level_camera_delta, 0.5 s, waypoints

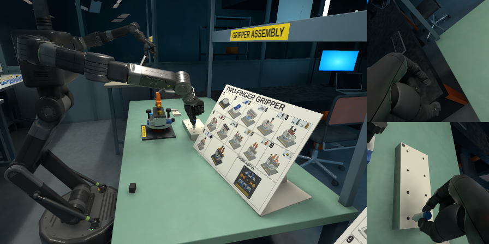R 48 343 912, 18 98 -6, 32 0 95, 2, tips 15 35 123, 16 58 125, 6 45 63, -10 42 57, -22 42 52. L -240 103 1622, 0 100 1, -98 0 -20, 17, tips 15 -24 124, 16 -69 126, 7 -43 74, -10 -40 66, -21 -39 60. Base. Camera 429, 0 35 94, 100 0 0

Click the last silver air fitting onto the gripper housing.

R482433510501489500498t501511496i501489497m500500500r500501499l500500500 L500500500500500500499t500500500i500500500m500500499r500500499l500500500 B500500500
